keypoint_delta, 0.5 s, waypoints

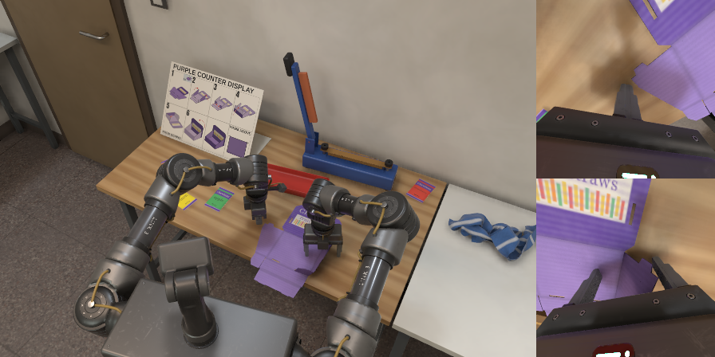R 139 1228 848, 5 100 0, 100 -5 -7, 89. L -66 1230 984, 0 100 0, 10 0 -99, 0. Base. Camera 1244, -2 72 69, 100 3 0

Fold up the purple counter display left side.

R498506500499503498508498498 L509496496501499496500499505 B500500500
